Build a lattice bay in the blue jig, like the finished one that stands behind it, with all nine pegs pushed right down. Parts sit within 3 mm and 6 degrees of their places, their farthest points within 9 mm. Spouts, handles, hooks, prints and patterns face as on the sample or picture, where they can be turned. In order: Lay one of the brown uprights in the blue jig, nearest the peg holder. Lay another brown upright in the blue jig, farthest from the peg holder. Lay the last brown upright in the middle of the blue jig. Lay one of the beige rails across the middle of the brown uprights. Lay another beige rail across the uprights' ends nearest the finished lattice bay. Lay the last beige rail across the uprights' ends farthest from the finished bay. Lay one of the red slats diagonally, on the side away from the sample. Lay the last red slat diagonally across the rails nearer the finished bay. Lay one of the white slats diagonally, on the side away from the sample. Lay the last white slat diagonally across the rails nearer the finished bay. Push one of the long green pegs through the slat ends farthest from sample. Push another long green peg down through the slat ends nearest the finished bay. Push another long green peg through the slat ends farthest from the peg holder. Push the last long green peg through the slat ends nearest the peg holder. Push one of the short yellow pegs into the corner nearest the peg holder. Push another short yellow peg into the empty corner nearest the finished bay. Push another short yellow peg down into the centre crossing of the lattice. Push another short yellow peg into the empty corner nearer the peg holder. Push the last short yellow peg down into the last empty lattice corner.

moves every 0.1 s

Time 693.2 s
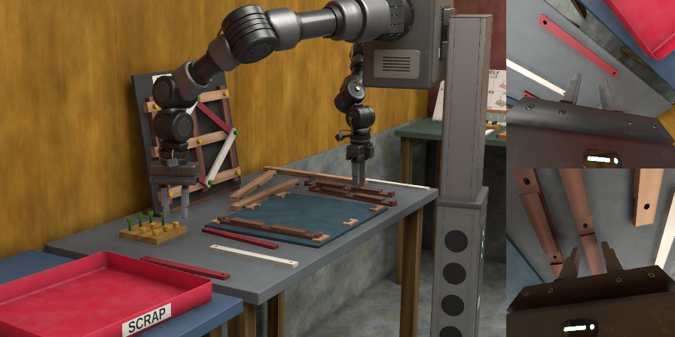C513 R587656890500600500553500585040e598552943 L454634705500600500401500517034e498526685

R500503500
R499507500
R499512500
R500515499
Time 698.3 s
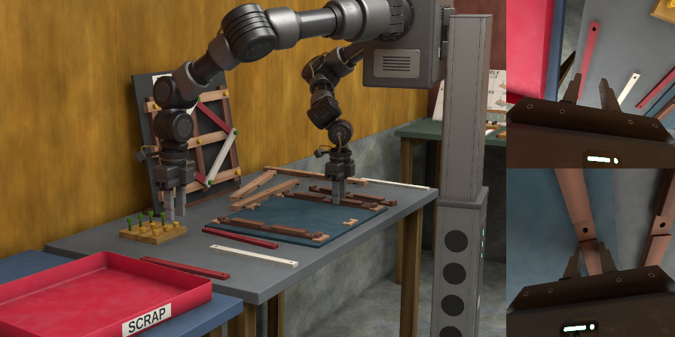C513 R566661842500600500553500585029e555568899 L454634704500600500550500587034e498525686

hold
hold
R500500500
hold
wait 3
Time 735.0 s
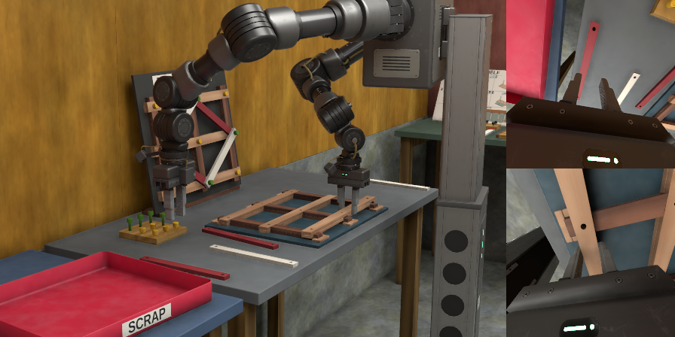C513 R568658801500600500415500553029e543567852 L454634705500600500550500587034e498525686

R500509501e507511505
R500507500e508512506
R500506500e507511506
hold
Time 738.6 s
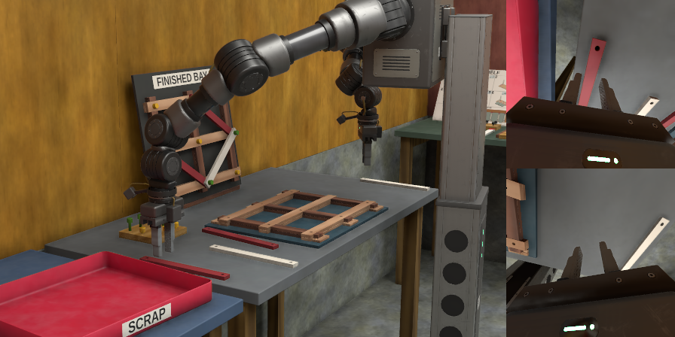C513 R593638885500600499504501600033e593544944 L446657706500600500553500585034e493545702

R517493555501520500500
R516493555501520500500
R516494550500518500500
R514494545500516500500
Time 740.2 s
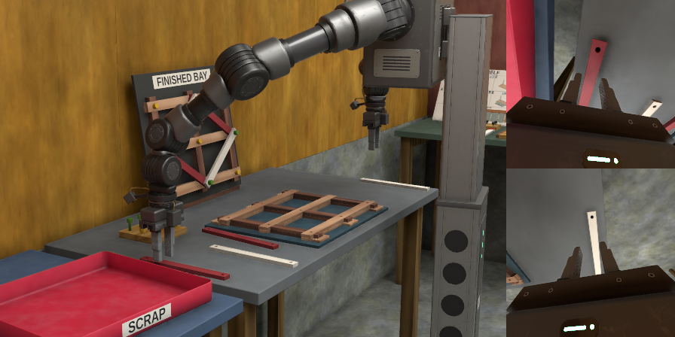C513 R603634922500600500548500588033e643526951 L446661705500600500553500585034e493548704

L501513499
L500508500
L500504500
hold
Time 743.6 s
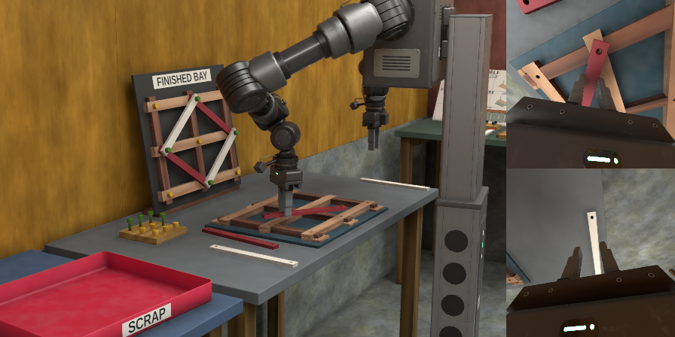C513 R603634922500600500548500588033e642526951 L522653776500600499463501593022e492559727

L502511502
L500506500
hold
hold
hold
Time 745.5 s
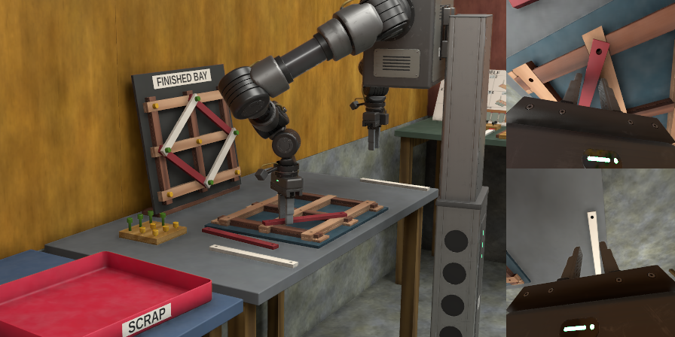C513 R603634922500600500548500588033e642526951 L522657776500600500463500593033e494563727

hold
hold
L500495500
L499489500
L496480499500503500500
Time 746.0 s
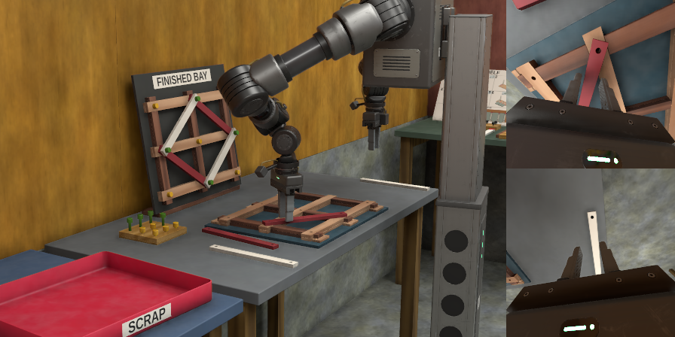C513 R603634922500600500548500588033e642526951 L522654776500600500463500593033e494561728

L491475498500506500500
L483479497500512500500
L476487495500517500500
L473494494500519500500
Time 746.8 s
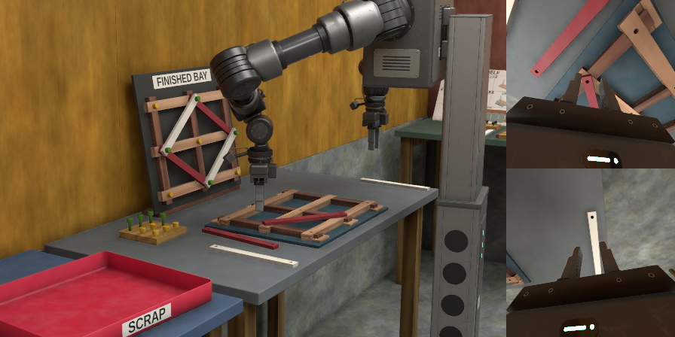C513 R603634922500600500548500588033e642526951 L503647772500600500510500599033e489550720

L472502494500519500500e497488494
L472502494500519500500
L473502494500520500500
L473502494501520500500
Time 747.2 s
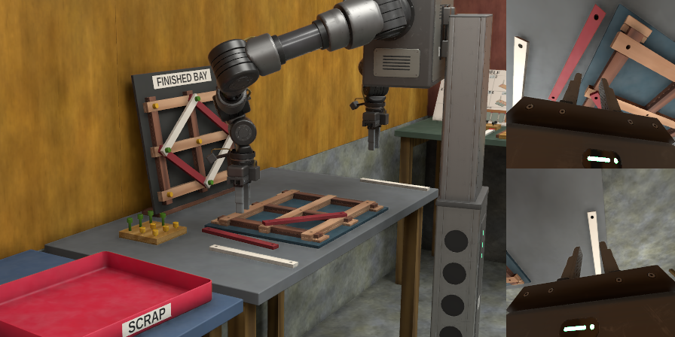C513 R603634922500600500548500588033e642526951 L491648769500600500538500593033e488546718

L473504494501519500500
L475506495500518501500
L478509496500516501500
L483514496500513500500
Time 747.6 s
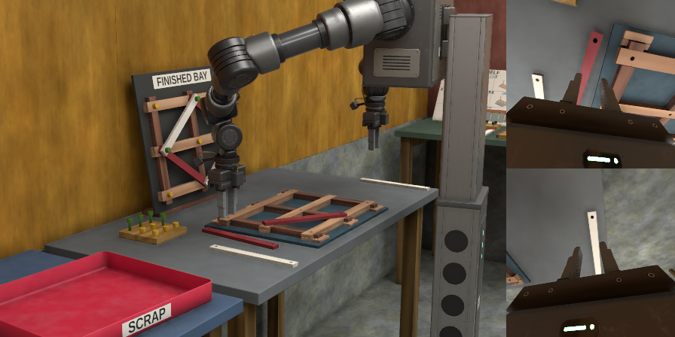C513 R603634922500600500548500588033e642526951 L481651767500600500559500581033e488544719

L488518497500509500500
L494516499
L498511500
hold
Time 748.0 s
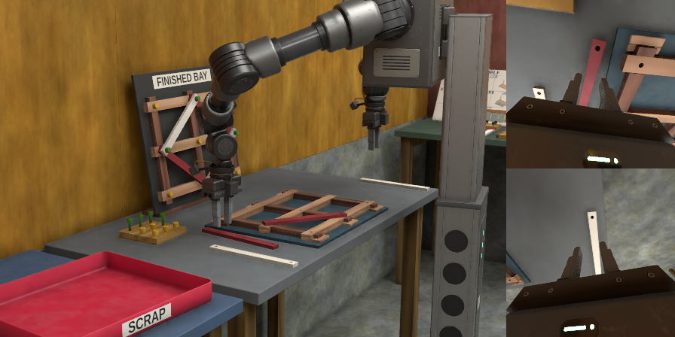C513 R603634922500600500548500588033e642526951 L479657767500600500564500577033e489548721

L500502500
L500500500
hold
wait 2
L500503500
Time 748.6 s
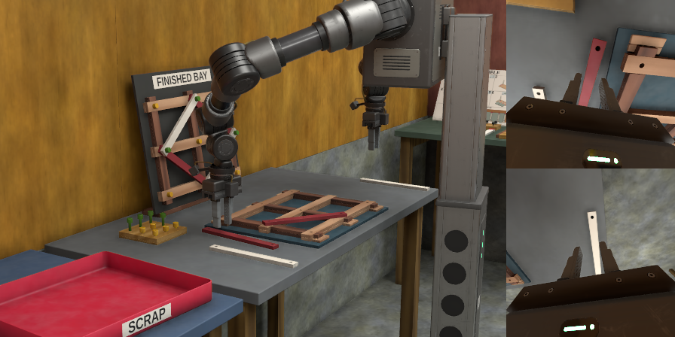C513 R603634922500600500548500588033e642526951 L479657767500600500563500577033e489548721

L500507500
L501513500500501500500
L500515499
L500513499
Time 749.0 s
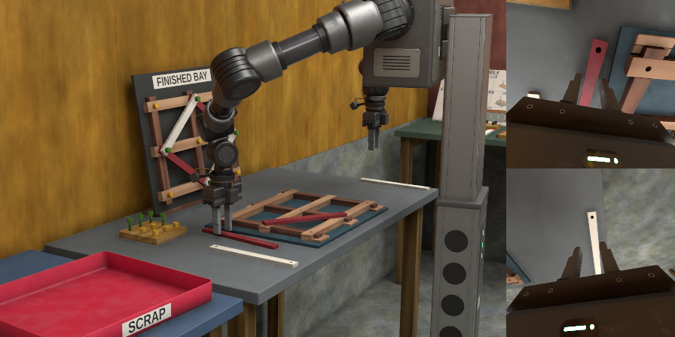C513 R603634922500600500548500588033e642526951 L479662767500600500564500577033e490551722

L500508500
hold
hold
L500500500
L500500500500500500467
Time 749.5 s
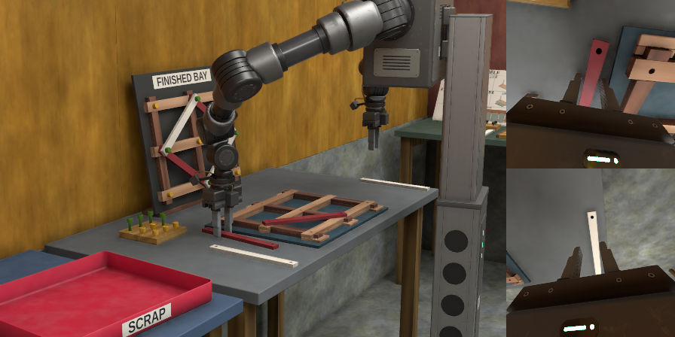C513 R603634922500600500548500588033e642526951 L479664767500600500564500577033e490552723

hold
L500500500
hold
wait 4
L500495500
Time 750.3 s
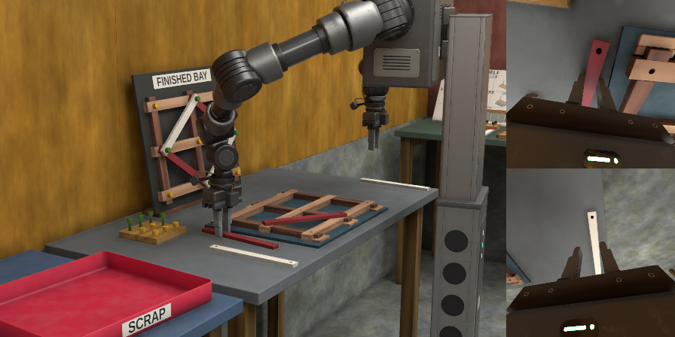C513 R603634922500600500548500588033e642526951 L479664767500600500564500577022e490552723

L501488501
L503478505500498500500
L507471511500494500500
L514472523500488500500e494488510
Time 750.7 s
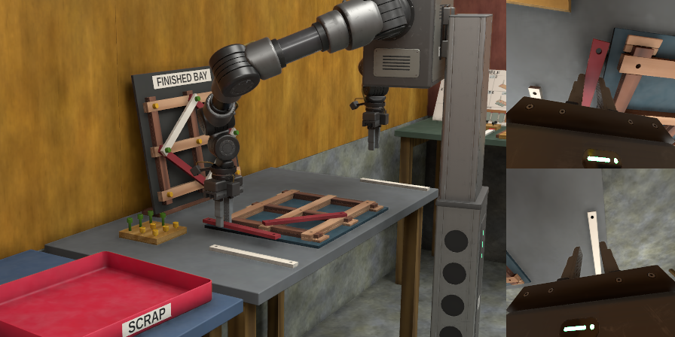C513 R603634922500600500548500588033e642526951 L480656769500600500561500579022e489548721

L521478535500483499500e495495522
L526486541499481499500e497502532
L527492543499480500500e500508536
L526496542500480500500e502510537
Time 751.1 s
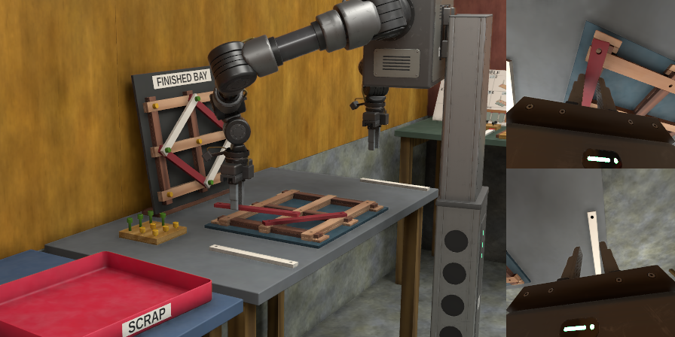C513 R603634922500600500548500588033e642526951 L490649785500600500539500592022e487548733

L527497543500480500500
L526497542500480500500
L526496542500480500500
L526496542500480500500
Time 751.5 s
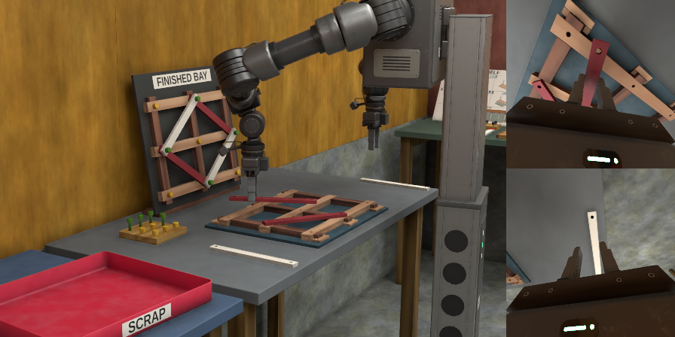C513 R603634922500600500548500588033e642526951 L501648802500600500511500599022e489552749

L527497542500480500500e511503544
L526498542500480500500e512498546
L525499542500480500500e515501544
L525503538500481500500e518508539
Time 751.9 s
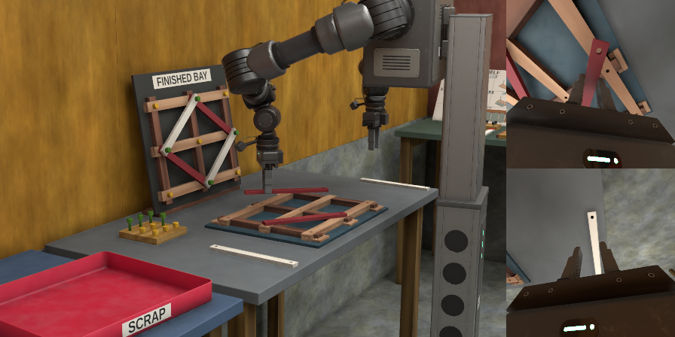C513 R603634922500600500548500588033e642526951 L511647820500600500482500598022e495553767

L522507534500483500500e518506535
L516513525501488500500e515503528
L509518515501493500500e513506518
L504517506
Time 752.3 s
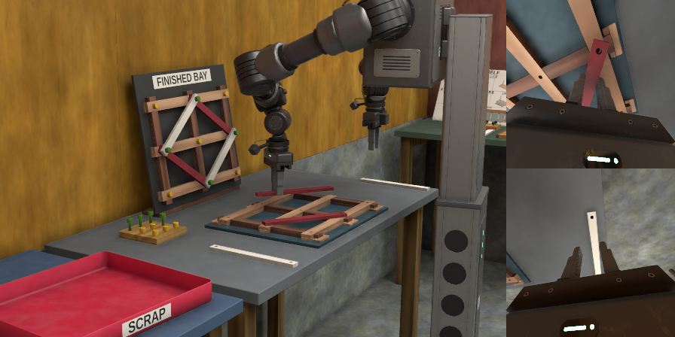C513 R603634922500600500548500588033e642526951 L518652831500600500464500593022e501556779

L501512501500499500500
L500505500
hold
hold
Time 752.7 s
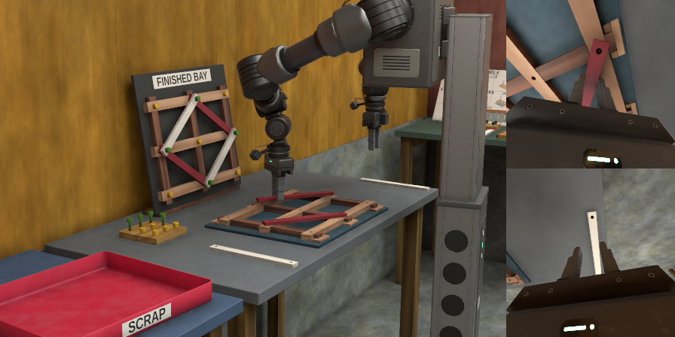C513 R603634922500600500548500588033e642526951 L518655832500600500463500593022e503558780

L500500500
hold
hold
hold
L500502500
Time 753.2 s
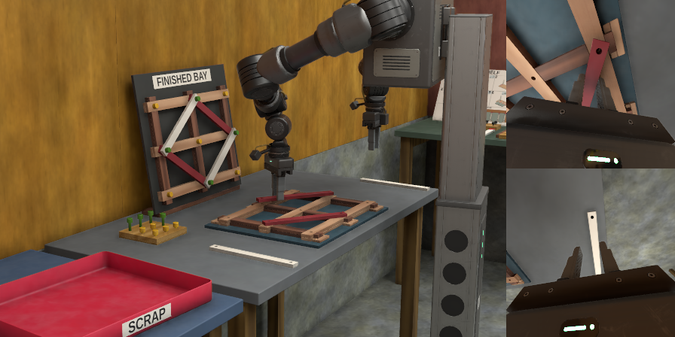C513 R603634922500600500548500588033e642526951 L518655832500600500463500593022e503558780

L500504500
L500505500
L500504499
L500503499
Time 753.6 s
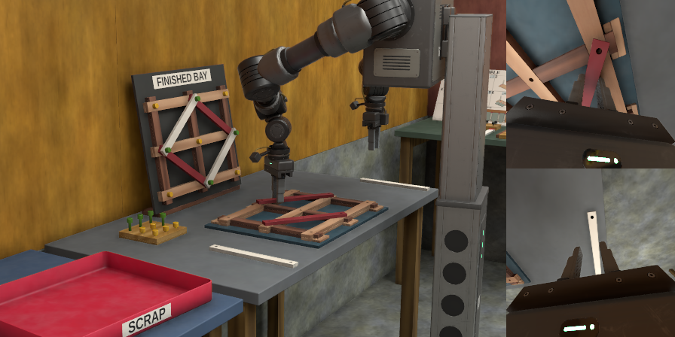C513 R603634922500600500548500588033e642526951 L518657832500600500463500593022e504559780

L500501500500499500511
hold
hold
hold
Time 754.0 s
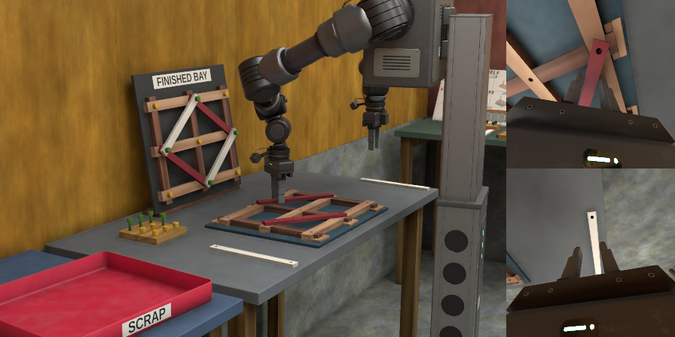C513 R603634922500600500548500588033e642526951 L518657832500600500463500593034e504559780

hold
hold
R501504500 L500495500
R503510500500501500500 L500489499
R505519500500503500500 L500479495500498500500
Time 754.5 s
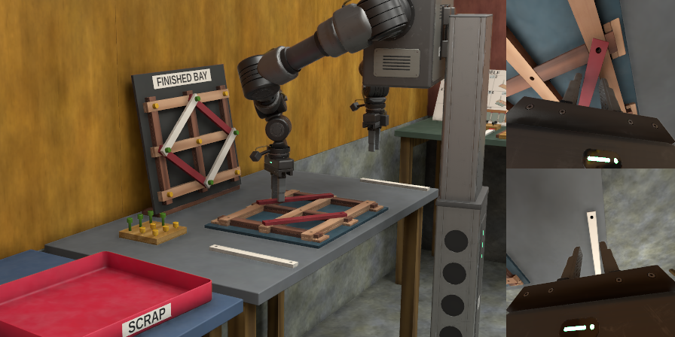C513 R604636922500600500549500587033e642526951 L518655832500600500463500593033e503558780

R506527499500504500500 L500473487500495500500
R508533498500505500500 L498474471500490500500e478483475
R508534498500505500500 L498481455500485500500e475482464
R507530498500504500500 L497487445500482500500e475482457
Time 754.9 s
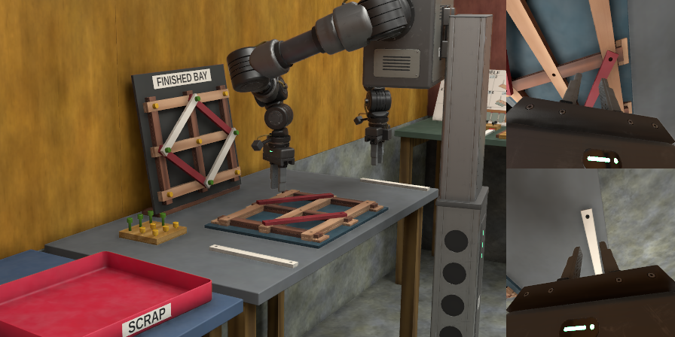C513 R607649922501600500554500584033e637532951 L518645821499600500451500587033e495552771

R505524498500503501500 L498491443500481499500e479485455
R503517499500502501500 L498494442499480499500e483491452
R502510500 L498494443499480499500e488496449
R500505500 L498495442499480500500e491498446
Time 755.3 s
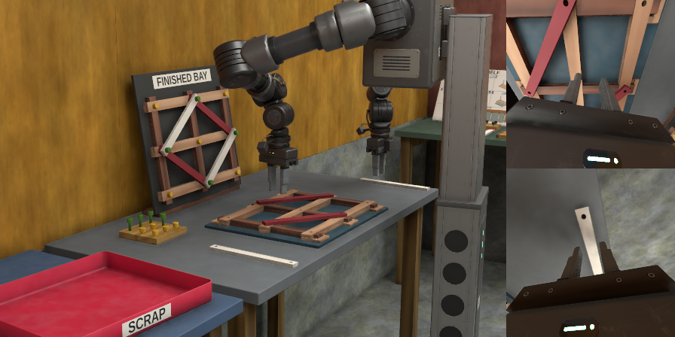C513 R608657921500600500557500582033e634537951 L517642798500600500428500570033e488548751

L498496442500481500500e494496444
L498496443500481500500
L498495444500481499500
L498495443500480499500
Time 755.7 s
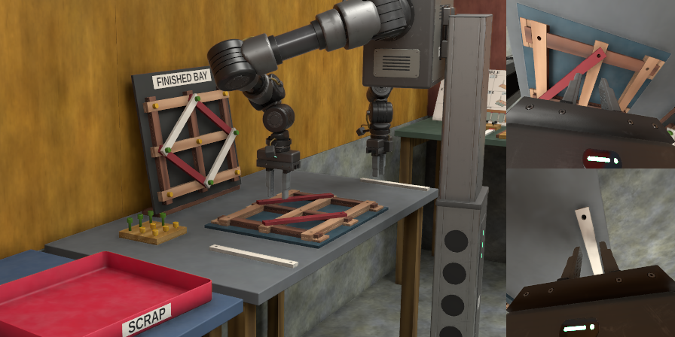C513 R608657921500600500557500582033e634537951 L517640774500600500412500547033e487546726

L498495444500481500500
L498495444499481500500
L498495444499481500500
L497495443500480500500
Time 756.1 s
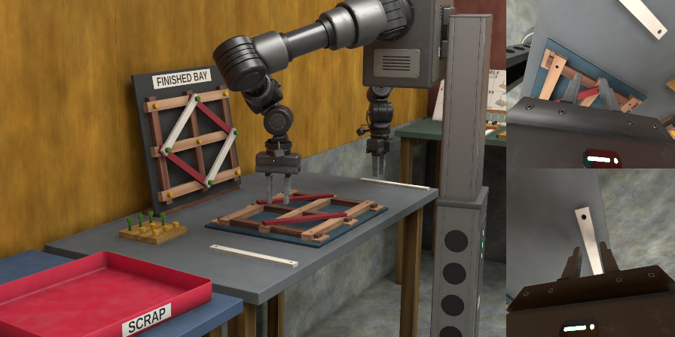C513 R608657921500600500557500582033e634537951 L516638750500600500402500521033e493542700

L498495443500480500500
L498495443500481500500
L498495445500481500500
L498496448500482500500
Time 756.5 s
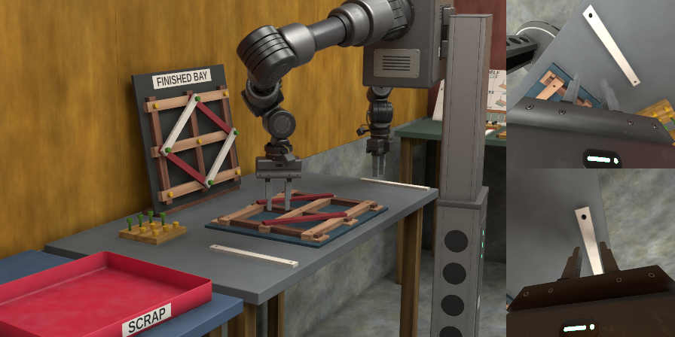C513 R608657921500600500557500582033e634537951 L515636727500600500400500492033e509535673

L498496455500484500500
L498496463500487500500
L498497471500490500500
L499499480500493500500
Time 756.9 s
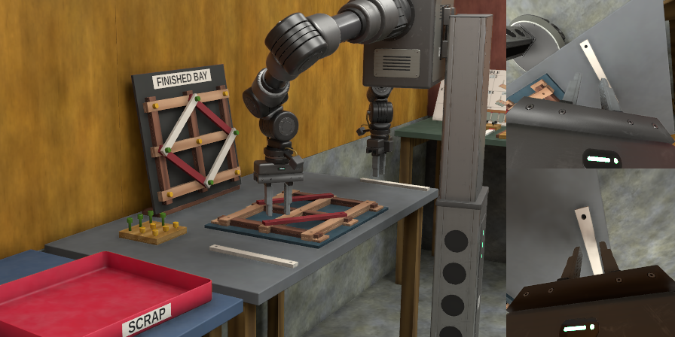C513 R608657921500600500557500582033e634537951 L515634711500600500404500473033e523529660

L499499488500496500500
L500499495
hold
L500500500
hold
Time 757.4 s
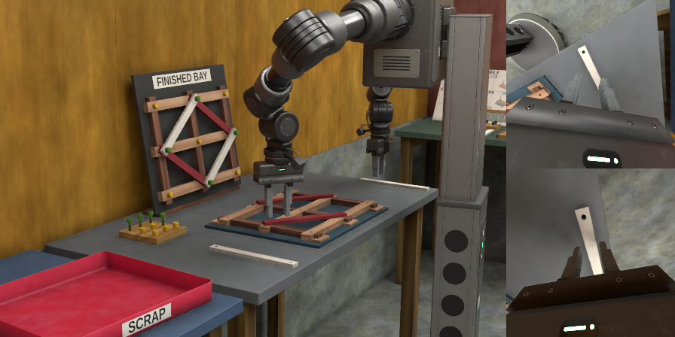C513 R608657921500600500557500582033e634537951 L514634707500600500405500470033e525528658

hold
R500503500
R500507500
R501512500
R501515500
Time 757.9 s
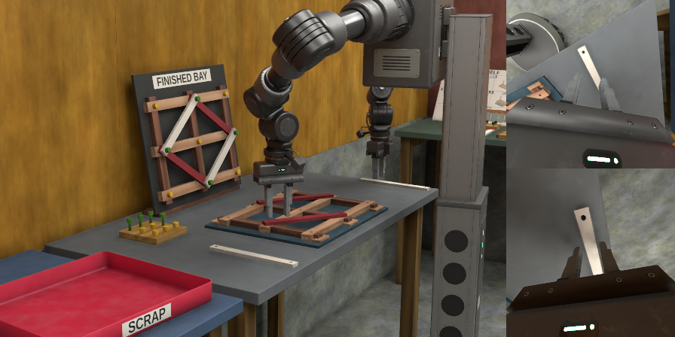C513 R608660921500600500557500582033e633539950 L515634707500600500405500470033e525528658

R500513500
R500508500
hold
R500501500
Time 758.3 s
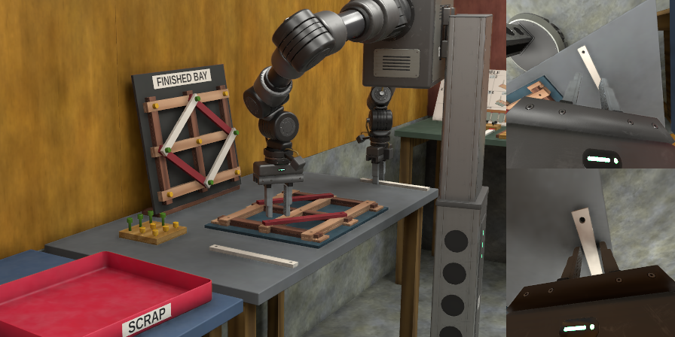C513 R608664921500600500557500582033e631541950 L514634707500600500405500470033e525528658

R500500500500500500467
hold
hold
hold
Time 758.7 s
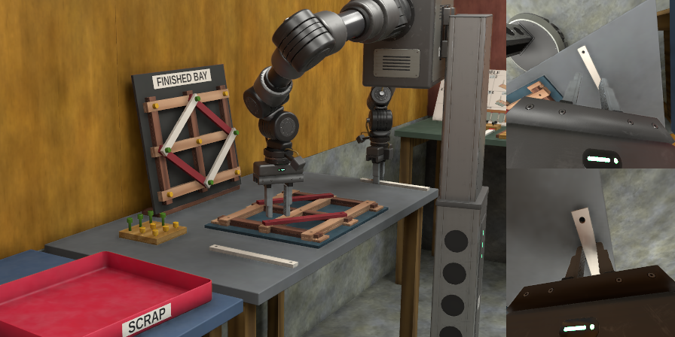C513 R608664921500600500557500582023e631541950 L514634707500600500405500470033e525528658

hold
hold
R500495500 L500500500500493500500
R500489499 L500500500500486500500
R496480493500502500500 L500500500500477500500
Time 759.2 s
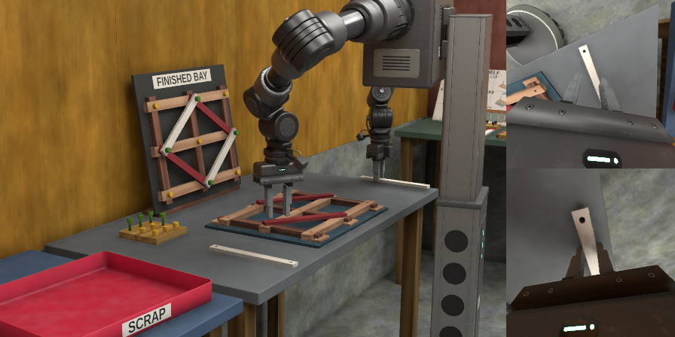C513 R608661921500600500557500582023e632540950 L514634708500600500410500457033e525528658

R490475484500505500500 L500500499500471500500
R483477470500509500500 L500500499500468500500
R476482459500512499500 L499500500500468500500
R472488452500514499500 L499500500500474500500
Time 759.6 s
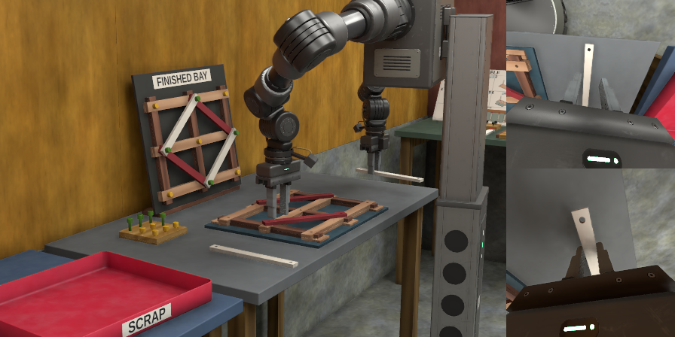C513 R600652907500600500568500573023e627540950 L514634707500600500437500422033e526528658

R470491450500515500500 L500500500500481500500
R471494450500515500500e434524486 L500500500500490499500
R471494450500515500500e426523479 L500500500500496500500
R471494450500515499500e422522470
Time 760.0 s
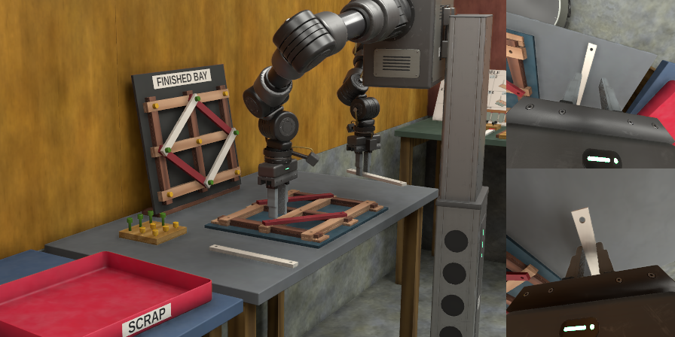C513 R588649887500600500582500557023e601550945 L514634707500600500448500415033e526528658

R472494450500515499500e423519462 L500500499500500500500
R472495451500515500500e425514455
R472495450500516500500
R472494450500516500500
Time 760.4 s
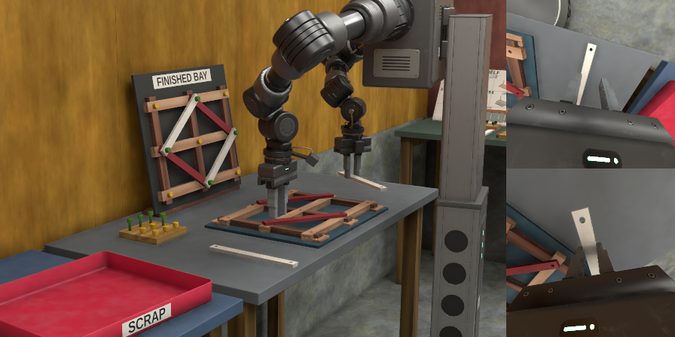C513 R577647866500600500592500539023e571556927 L514634707500600500448500415033e526528658

R471494449500516500500
R471495449500515500500e448496441
R472497451500515500500e454490442
R474501455500514500500e466494450
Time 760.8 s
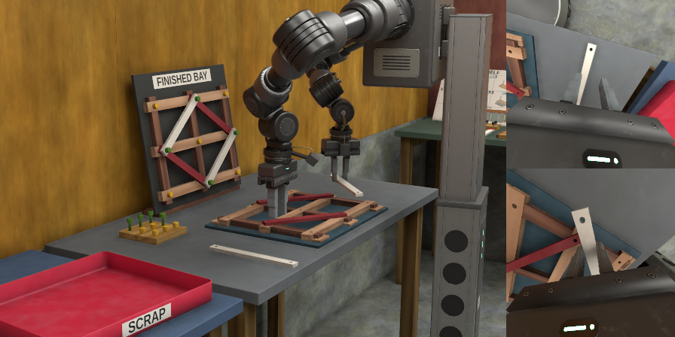C513 R565645845500600500598500518023e549555902 L514634707500600500448500415033e526528658

R478505461500512500500e480503460
R485511471499509500500e492509474
R491516482499505500500
R496516493
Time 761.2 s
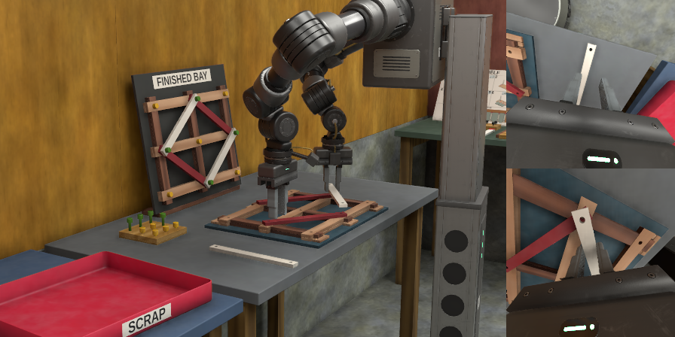C513 R559650834500600500600500507023e544558889 L514634707500600500448500415033e526528658

R499511499
R500506500
R500502500
hold
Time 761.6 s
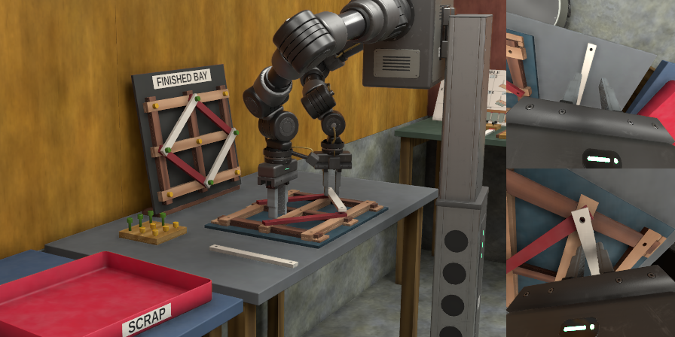C513 R559653834500600500600500507023e545560889 L514634707500600500448500415033e526528658

R500499501500501500500
R500500501
hold
hold
hold
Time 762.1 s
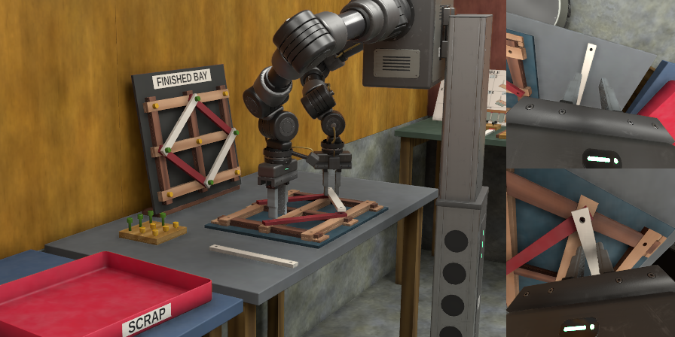C513 R559653834500600500600500506023e545560889 L514634707500600500448500415033e526528658

R500502500
R500504500
R500505501
R500504501
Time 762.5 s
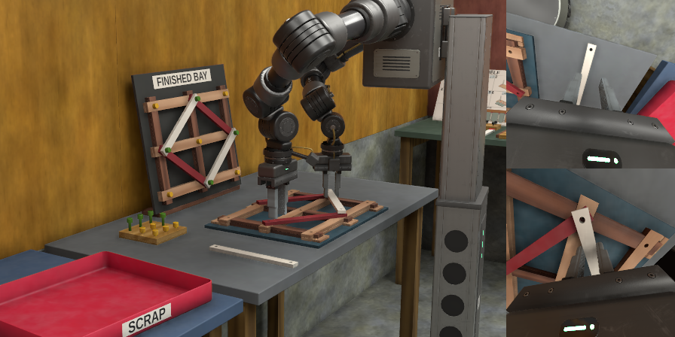C513 R559654834500600500600500507023e546561890 L514634707500600500448500415033e526528658

R500503500
R500501500500500500511
hold
hold
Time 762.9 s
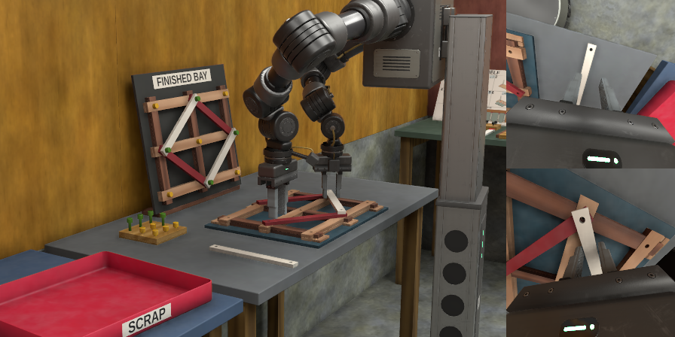C513 R559655834500600500600500506034e546562890 L514634707500600500448500415033e526528658

hold
hold
hold
R500495500 L500504501
R500489500 L499510502e492502506
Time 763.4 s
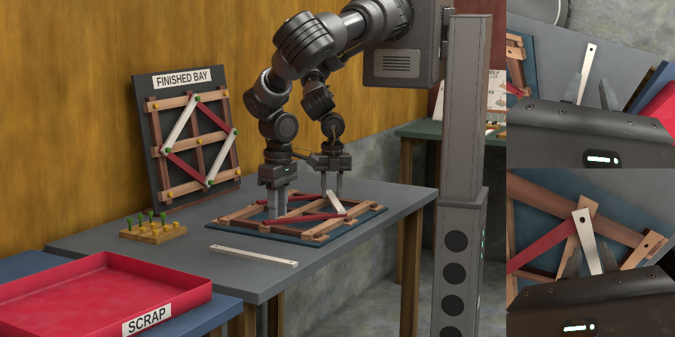C513 R559653834500600500600500507034e546561890 L514635707500600500448500415033e526529658

R501481503 L497519504500501500500e488507510
R502474509 L495527506500502500500
R505472523 L496533507500502500500
R509475536 L495535508500502500500
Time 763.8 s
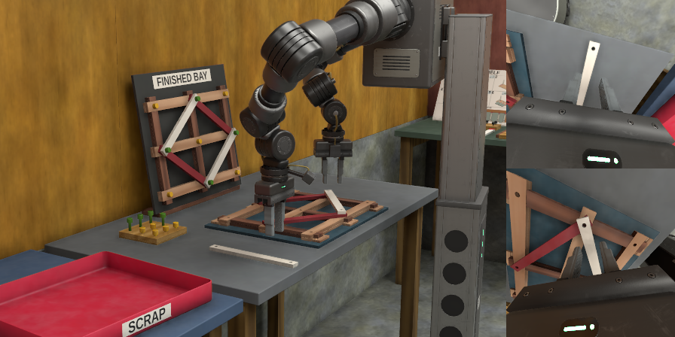C513 R560643841500600500600500506034e544554894 L512647710500600500446500416033e520534663

R511479545 L496530507500502500500
R511483549 L498524506
R511487546e525481547 L499516503
R510490540e526484542 L500511501
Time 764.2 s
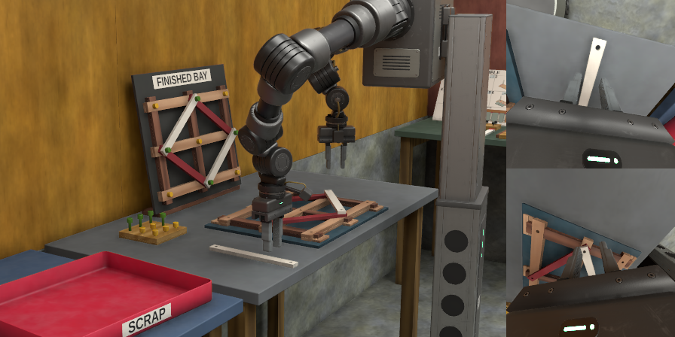C513 R565636860500600500600500506034e553546913 L511656712500600500445500417033e516541668

R507492532e524487533
R506494525e521490526
R503496517
R502498510
